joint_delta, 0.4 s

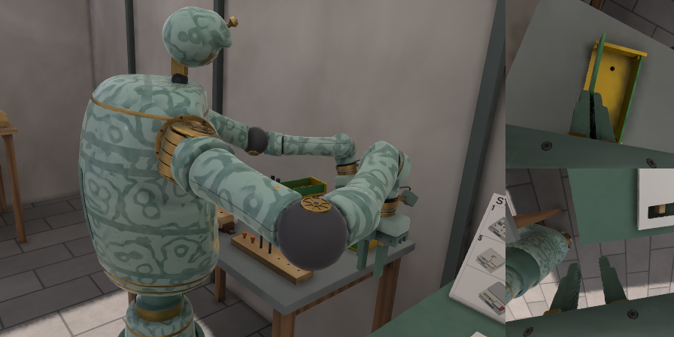R joints 80 70 -72 120 125 -116 -123, 400 -331 221, 0 0 -100, 50 -86 0, 26. L joints 67 22 -53 54 90 -92 -4, 643 202 103, 19 -24 -95, -79 -61 0, 3. Torso joints 355. Base. Camera -17 -999 658, 24 92 -31, 97 -24 4

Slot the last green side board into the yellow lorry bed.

L488492501476487525465497 B500500500
